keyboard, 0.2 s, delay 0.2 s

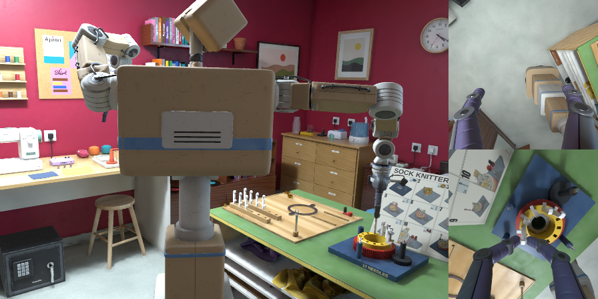R 554 456 1249, 0 100 -1, -38 -1 -93, 7, tips 0 -12 146, 0 12 146. L -417 174 1523, 0 100 0, 99 0 12, 126, tips 0 75 146, 0 -74 147. Base. Camera 1380, 0 19 98, 100 -2 0

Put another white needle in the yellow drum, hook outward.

R> f4 x7
